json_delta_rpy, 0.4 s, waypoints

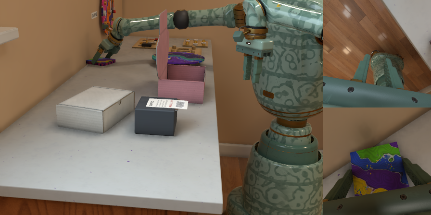R 611 -664 869, 32 -51 -80, -85 -53 0, 101. L 485 237 981, 0 1 -100, -1 -100 -1, 30. Base. Camera 1333 1134 1285, -48 -81 -32, -86 50 3

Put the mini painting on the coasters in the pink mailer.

{"right": {"position": {"x": -58.7, "y": 43.7, "z": 9.2}, "grip": 0.86}, "left": {"rotation": {"roll": -0.1, "pitch": 0.0, "yaw": 0.0}}, "base": {"forward": 0.0, "left": -0.1, "turn_left": 0.0}}
